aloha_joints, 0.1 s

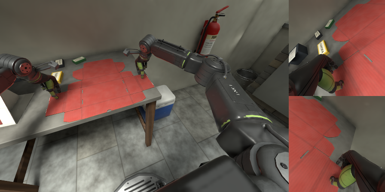R joints 87 34 -81 66 70 -73 34, 647 -227 20, -17 1 -99, 99 -1 -17, 27, tips 15 19 124, 15 78 125, 6 43 74, -10 40 66, -21 39 60. L joints 87 34 -81 65 71 -71 31, 649 238 19, -16 0 -99, -99 2 16, 26, tips 15 -19 124, 15 -76 125, 6 -43 75, -10 -40 67, -21 -39 60. Torso joints 235. Base. Camera 98 -30 425, 64 -26 -72, -38 -93 0
[1.520, 0.602, -1.411, 1.132, 1.236, -1.247, 0.533, 0.27, 0.015, -0.019, 0.124, 0.015, -0.076, 0.125, 0.006, -0.043, 0.075, -0.010, -0.040, 0.067, -0.021, -0.039, 0.060, 1.519, 0.586, -1.407, 1.145, 1.217, -1.266, 0.589, 0.28, 0.015, 0.019, 0.124, 0.015, 0.078, 0.125, 0.006, 0.043, 0.074, -0.010, 0.040, 0.066, -0.021, 0.039, 0.060, 0.235, 0.000, 0.000, 0.000]

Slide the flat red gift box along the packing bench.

[1.520, 0.664, -1.429, 1.270, 1.232, -1.267, 0.612, 0.27, 0.015, -0.019, 0.124, 0.015, -0.075, 0.125, 0.006, -0.043, 0.075, -0.010, -0.040, 0.067, -0.021, -0.039, 0.060, 1.508, 0.655, -1.410, 1.274, 1.209, -1.293, 0.647, 0.27, 0.015, 0.019, 0.124, 0.015, 0.076, 0.125, 0.006, 0.044, 0.075, -0.010, 0.040, 0.067, -0.021, 0.039, 0.060, 0.234, 0.000, 0.000, 0.000]
